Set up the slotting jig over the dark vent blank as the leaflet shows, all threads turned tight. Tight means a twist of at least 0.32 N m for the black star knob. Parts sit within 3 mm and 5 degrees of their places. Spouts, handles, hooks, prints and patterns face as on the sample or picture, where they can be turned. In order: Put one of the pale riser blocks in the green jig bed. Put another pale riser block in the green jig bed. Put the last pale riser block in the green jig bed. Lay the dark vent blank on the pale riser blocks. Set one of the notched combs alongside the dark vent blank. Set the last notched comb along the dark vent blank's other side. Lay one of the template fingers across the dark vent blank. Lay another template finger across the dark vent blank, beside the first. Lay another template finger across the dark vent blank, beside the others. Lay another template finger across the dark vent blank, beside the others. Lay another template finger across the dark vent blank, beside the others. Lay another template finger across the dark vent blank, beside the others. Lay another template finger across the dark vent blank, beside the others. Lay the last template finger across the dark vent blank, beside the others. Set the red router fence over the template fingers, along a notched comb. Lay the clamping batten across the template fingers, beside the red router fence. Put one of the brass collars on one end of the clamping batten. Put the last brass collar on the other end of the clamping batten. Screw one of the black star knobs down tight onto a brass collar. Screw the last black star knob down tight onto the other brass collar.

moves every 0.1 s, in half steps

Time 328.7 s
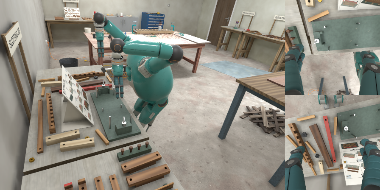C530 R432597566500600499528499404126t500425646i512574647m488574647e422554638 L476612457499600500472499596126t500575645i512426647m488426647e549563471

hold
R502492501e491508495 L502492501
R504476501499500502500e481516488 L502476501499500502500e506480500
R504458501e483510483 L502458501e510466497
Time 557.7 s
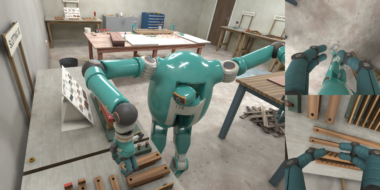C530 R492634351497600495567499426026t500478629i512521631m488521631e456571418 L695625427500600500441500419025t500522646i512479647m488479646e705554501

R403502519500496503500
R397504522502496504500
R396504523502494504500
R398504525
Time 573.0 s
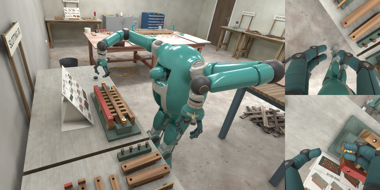C530 R432641560493600502587507451046t500468630i512531630m488531631e474573620 L560625390500600500404500527025t500522646i512479647m488479646e633554407

R459514592499482494500
R460528594497484495500t500500499
R460536594497488495500
R461538591500492496500e513504516
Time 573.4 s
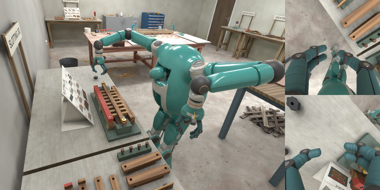C530 R423647580497600500592502461046t500468629i512531630m488531631e479574628 L560625390500600500404500527025t500522646i512479647m488479646e633554407

R460540590501494497500
R457540589499494498500
R459542588499496498500
R459544588500496500500
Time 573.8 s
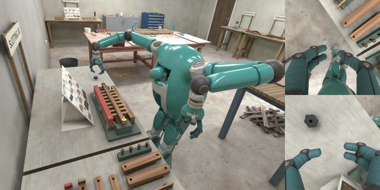C530 R414655599499600499593500464046t500468629i512531630m488531631e480577630 L560625390500600500404500527025t500522646i512479647m488479646e633554407

R463542582
R465538573502500499500
R473532558
R480526544500500500500
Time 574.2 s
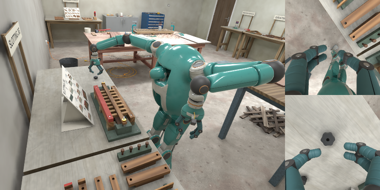C530 R408663614500600499593499464046t500468629i512531630m488531631e478583628 L560625390500600500404500527025t500522646i512479647m488479646e633554407

R486516525
R493510513
hold
hold
hold
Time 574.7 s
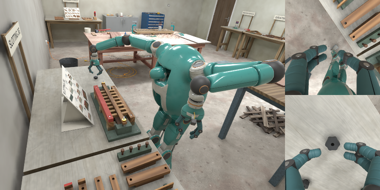C530 R406665616500600499594500465046t500468629i512531630m488531631e477585627 L560625390500600500404500527025t500522646i512479647m488479646e633554407

R500506500
R500514500
R501526502e494506492
R501534502
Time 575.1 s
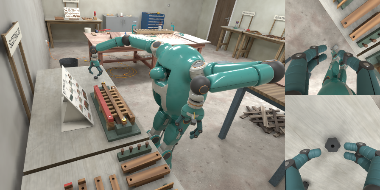C530 R406667616500600499593500464046t500468629i512531630m488531631e476586626 L560625390500600500404500527025t500522646i512479647m488479646e633554407

R499532498
R502530499t500506500i500496500m500496500
R500520500t500507500i500495500m500495500
R500512500m500495500
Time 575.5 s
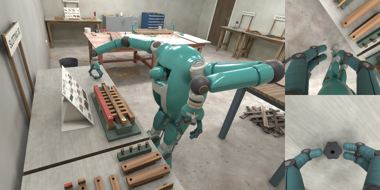C530 R406674616500600499593500464042t500470629i512529630m488530631e476589625 L560625390500600500404500527025t500522646i512479647m488479646e633554406

Rt500504500i500495500m500495500
Ri500495500m500495500
Rt500497500i500500501m500499500
Rt500501499i500498499m500498499
Rt500505497i500496498m500495498
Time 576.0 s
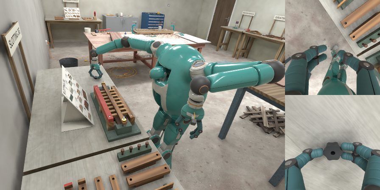C530 R406675616500600499593500464035t500473630i512525631m488525631e475590624 L560625390500600500404500527025t500522646i512479647m488479646e633554406

Rt500509496i500493497m500493497
hold
R503490492500498500500t500509497i500492498m500492497
R508480480500496500500
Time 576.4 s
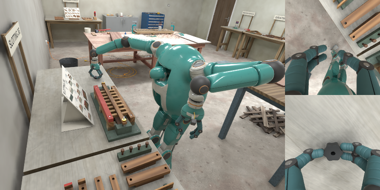C530 R406674616500600499594500465032t500475628i512523630m488524630e476589625 L560625390500600500404500527025t500522646i512479647m488479646e633554406

R518466460500490500500t500509497
R528456439502486499500t500506498i500495499m500495499
R534450425502482499500
R536448417500478500500i500495498
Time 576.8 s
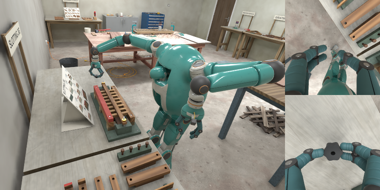C530 R412665604500600500597500474032t500475629i512523631m488524631e478582628 L560625390500600500404500527025t500522646i512479647m488479646e633554406

R538446416499474498500m500494498
R536444417499472498500
R536442419500470500500e496472493
R537442418500468500500
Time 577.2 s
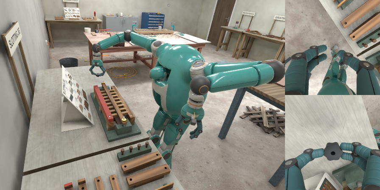C530 R420653586499600501600501495032t500475629i512523630m488524631e479576628 L560625390500600500404500527025t500522646i512479647m488479646e633554406

R539444418499468498500
R538446416499466498500
R539456413499464498500
R540466410500466500500
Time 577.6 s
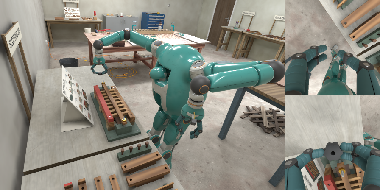C530 R428642568500600501598500520032t500475629i512523630m488524631e476574624 L560625390500600500404500527025t500522646i512479647m488479646e633554407

R541478412500470500500
R539492418499474498500e473500460
R531504433499482498500e477500463
R522508451500488500500
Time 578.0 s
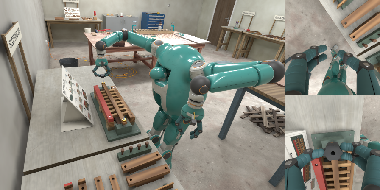C530 R436640550500600501592500539032t500475629i512523630m488524631e471574616 L560625390500600500404500527025t500522646i512479647m488479646e633554407

R514510470500494500500
R509508487
R503504496499498498500
hold
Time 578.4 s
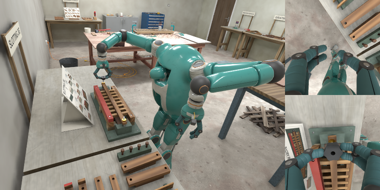C530 R439641546500600501591500542032t500475629i512523630m488524631e469575613 L560625390500600500404500527025t500522646i512479647m488479646e633554407

R500500500500500500500
R500500500
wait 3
R497502499
R497506499
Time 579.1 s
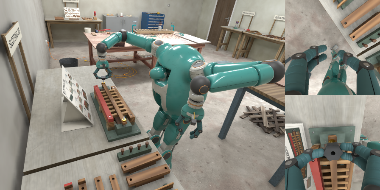C530 R438641546500600501591500542032t500475629i512523630m488524631e469575613 L560625390500600500404500527025t500522646i512479647m488479646e633554407

R498508501501500502500
R500510500
R500510500
R500514500
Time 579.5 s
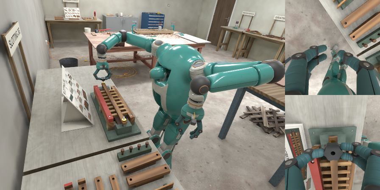C530 R438643546499600501591500542032t500475629i512523630m488524631e469576613 L560625390500600500404500527025t500522646i512479647m488479646e633554407

R500514500
R500512500
R500508500
hold
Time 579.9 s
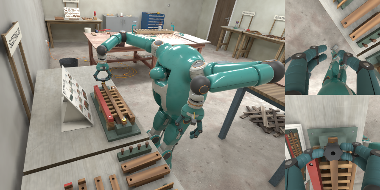C530 R438646546499600501591500542032t500475629i512523630m488524631e468577613 L560625390500600500404500527025t500522646i512479647m488479646e633554407

Rt500507497i500494498m500493497
Rt500508497m500492497
Rt500509497i500493498
R500502500500508500500
R500502500500546500500
R500502500500586500500
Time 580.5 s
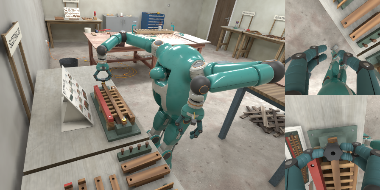C530 R438646546499600501596500529031t500475629i512523630m488524630e468577613 L560625390500600500404500527025t500522646i512479647m488479646e633554407

R500502500500606500500
R500502500500612500500e500494500
R500502500500612500500
R499502498500612500500
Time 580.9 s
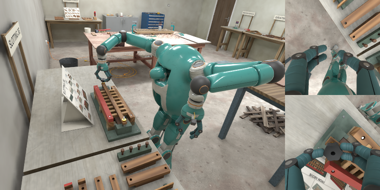C530 R438646546500600501592500461031t500475629i512523630m488524630e469576613 L560625390500600500404500527025t500522646i512479647m488479646e633554407

R499502498498612501500
R499502498498604501500
R499502498500566500500e502494499
R497502499500526500500
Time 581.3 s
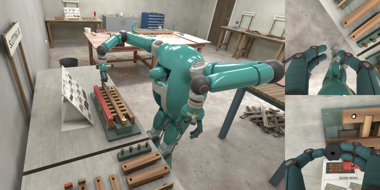C530 R439646546500600499540499408031t500475629i512523630m488524630e469576614 L560625391500600500404500527025t500522646i512479647m488479646e633554407

hold
hold
R497502499500494500500t500507497i500494498m500494497
R497500499500488500500t500502499i500498499m500498499
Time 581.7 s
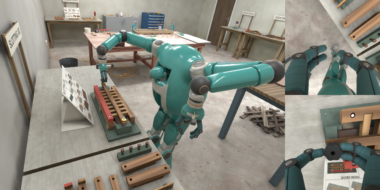C530 R439646546500600499536499407031t500475629i512523630m488524630e469576614 L560625390500600500404500527025t500522646i512479647m488479646e633554406

R499498498501486502500t500499500i500501500m500501500
R500496496501488502500t500498500i500502500m500502500
R501492493501492502500t500497500i500503500m500503500
R504488489t500496500i500504500m500505500
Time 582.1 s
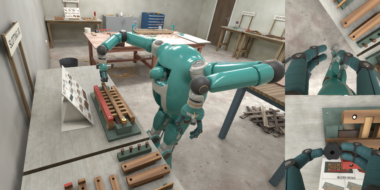C530 R439645546499600500544500410035t500472629i512525631m488525630e469576613 L560625390500600500404500527025t500522646i512479647m488479646e633554406

R506486486t500491504i500512507m500512507
R508488485t500484513i500519516m500518516
R508490485t500479515i500517515m500516515
R508494485
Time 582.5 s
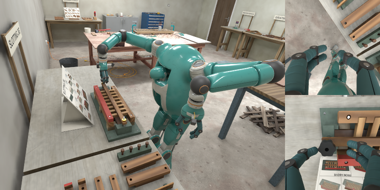C530 R440643543499600500545500411064t500459638i512540641m488540641e468575612 L560625390500600500404500527025t500522646i512479647m488479646e633554407

R507498487t500495505i500504503m500504503
R508500489t500503501
R520502495i500501500
R535502498
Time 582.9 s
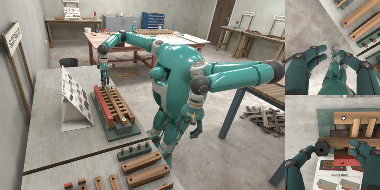C530 R442642540499600500545500411082t500448646i512547647m488547647e468575610 L560625390500600500404500527025t500522646i512479647m488479646e633554406

R540500491t500505500
R535500476t500507500
R521500462t500508500
R506500454t500509500
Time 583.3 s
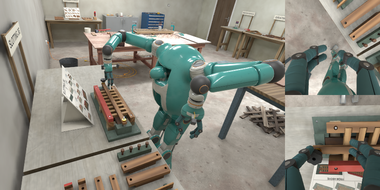C530 R450643538499600501544501410083t500447645i512547647m488547647e467575609 L560625391500600500404500527025t500522646i512479647m488479646e633554406

R486500454t500509500
R467500461t500506500
R458500479e490500476
R457500495t500498500e495498485
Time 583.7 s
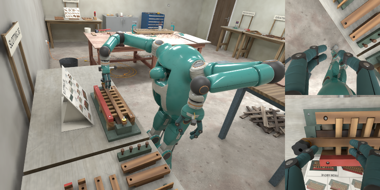C530 R445642529499600500545500410072t500458645i512547647m488547647e464576602 L560625390500600500404500527025t500522646i512479647m488479646e633554406

R461500511t500496500
R465500524t500494500
R480502535t500493500
R495504543t500491500
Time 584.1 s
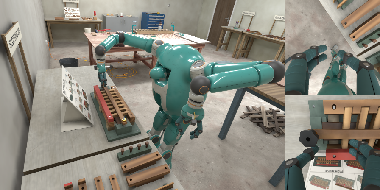C530 R438642533499600500545500411072t500458645i512547647m488547647e464576603 L560625390500600500404500527025t500522646i512479647m488479646e633554407

R511502544t500491500
R531502538t500493500
R541502524t500497500
R545502509
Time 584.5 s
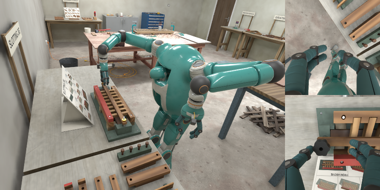C530 R442642540499600500545500411083t500447645i512547647m488547647e468575610 L560625391500600500404500527025t500522646i512479647m488479646e633554407

R540502491t500503500
R533500477t500504500
R520500465t500506501
R505500457t500508501
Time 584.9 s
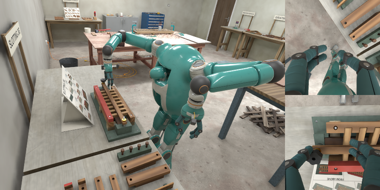C530 R450643537499600500544501410085t500445645i512547647m488547647e467576609 L560625391500600500404500527025t500522646i512479647m488479646e633554406

R486498455t500509501e483500462
R466498459t500509500
R451500473
R452502493t500499500
